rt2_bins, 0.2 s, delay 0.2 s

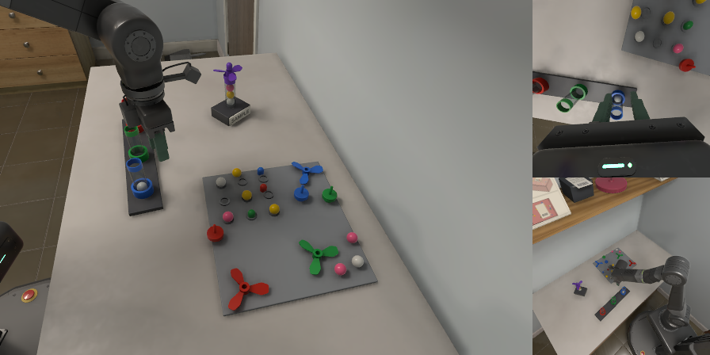R 457 246 125, 0 0 -100, 59 -81 0, 33. Base. Camera 670 -244 573, 1 69 -72, 100 4 5

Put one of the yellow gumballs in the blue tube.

0 159 138 115 128 128 128 179 128 128 128
